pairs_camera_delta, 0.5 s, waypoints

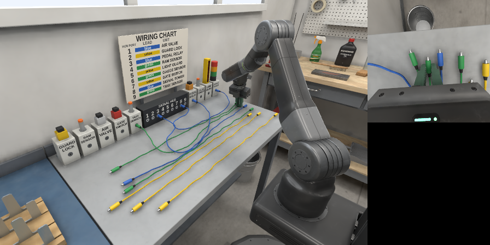R 329 -106 1250, 16 74 65, 73 36 -58, 11. Base. Camera 556, 1 -86 -51

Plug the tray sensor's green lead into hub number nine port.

position x=-12 y=-59 z=-57 rotation rx=+0.6 ry=-18.9 rz=-11.1 grip=-11 | base forward=+0 left=+0 turn_left=+0.0
